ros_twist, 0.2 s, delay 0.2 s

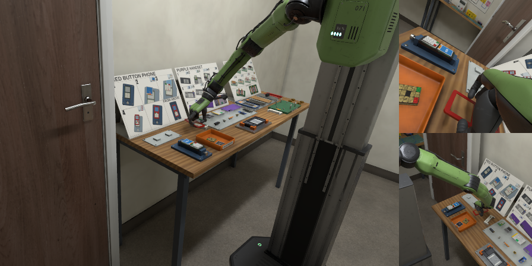R 68 -597 48, 5 -1 -100, 99 -11 5, 27, tips 17 18 107, 17 76 108, 7 45 63, -10 42 56. Base. Camera 1046 276 584, -69 -60 -40, -68 72 10

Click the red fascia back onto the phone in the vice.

twist: {linear: {x: 0.058, y: 0.029, z: -0.002}, angular: {x: 0.00, y: 0.00, z: 0.04}}
gripper: {position: 0.013}
thumb: {thumb_x: 0.000, thumb_y: 0.000, thumb_z: 0.000}
index: {index_x: 0.000, index_y: 0.000, index_z: 0.000}
middle: {middle_x: 0.000, middle_y: 0.000, middle_z: 0.000}
ring: {ring_x: 0.000, ring_y: 0.000, ring_z: 0.000}
cmd_vel: {linear: {x: 0.000, y: 0.000}, angular: {z: 0.00}}
